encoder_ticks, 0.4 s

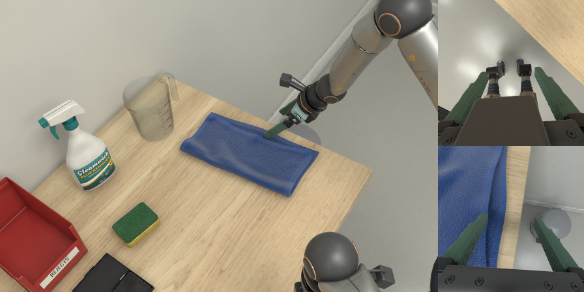R joints -29 147 -47 116 -37 -18 24, 344 -599 37, 46 -38 -80, -64 -77 0, 80. L joints 112 3 -94 81 -68 91 -103, 409 -43 171, 0 0 -100, 0 -100 0, 80. Torso joints 350. Camera 542 201 963, -3 -63 -77, -98 16 -9
1714,3720,1511,3364,1629,1844,2325,80,3318,2087,982,2965,1271,3087,872,80,350

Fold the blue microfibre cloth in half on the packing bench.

1929,3720,1413,3569,1882,1806,1944,80,3318,2088,982,2966,1271,3087,873,80,351
